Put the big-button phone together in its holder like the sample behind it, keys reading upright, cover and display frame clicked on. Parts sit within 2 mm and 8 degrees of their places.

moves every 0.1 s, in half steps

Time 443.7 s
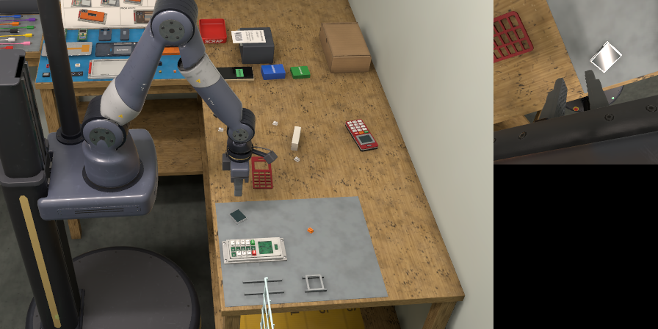C544 R510838580500600499504499400029e470705581

R497500636502504499500
R497500636500506500500
R497500636
R499502635503504501500
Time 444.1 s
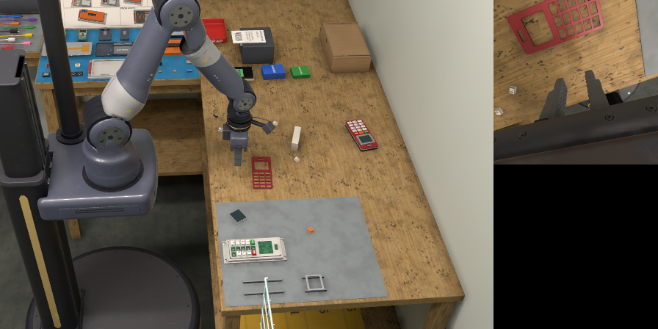C544 R509838610500600499501499400029e469706597

R499502637503506501500
R499504635502506499500
R498512638502504499500
R497520631503504501500
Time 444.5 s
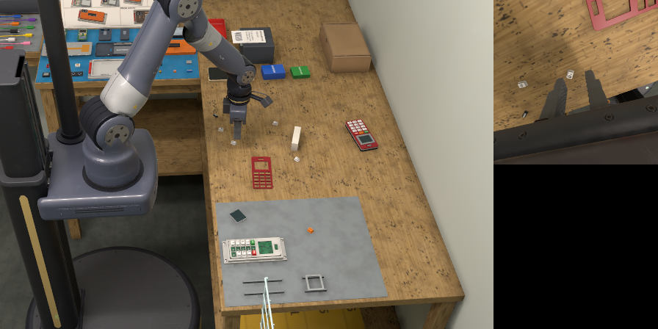C544 R509839639500600499498499400029e469711612

R498528615503504501500
R500530590
R500524562502502499500
R499516536
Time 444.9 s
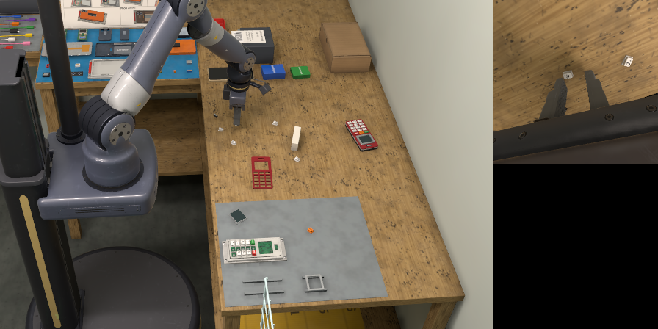C544 R509845660500600499495499400029e471719625

R500506515
hold
R500498500
hold
